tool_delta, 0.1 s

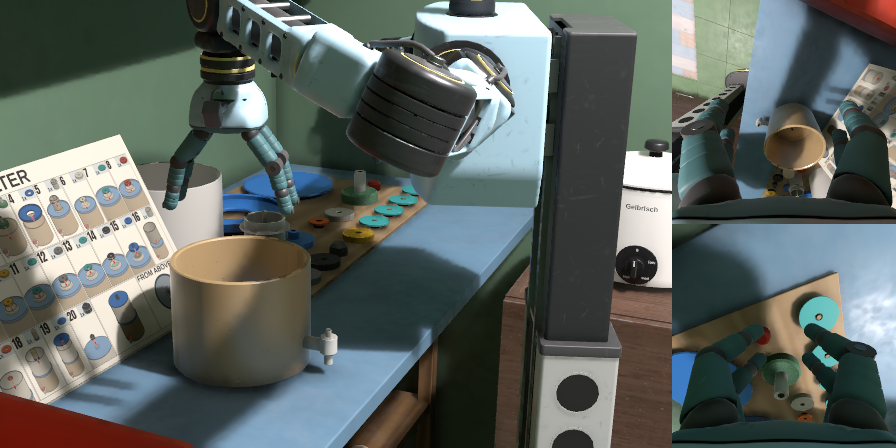R 126 559 2148, 0 100 -2, 73 -1 -69, 41, tips 19 -29 131, 19 29 131, -19 29 131, -19 -29 131. L -116 343 1138, 0 100 0, -99 0 12, 112, tips 18 66 131, 19 -66 131, -19 -66 131, -19 66 131. Base. Camera 640, 0 31 95, 100 -1 0

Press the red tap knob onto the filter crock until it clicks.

R505464498501502500501t500500500i500500500m500500500r500500500 L500502500500500500500i500500500m500500500r500500500 B500500500
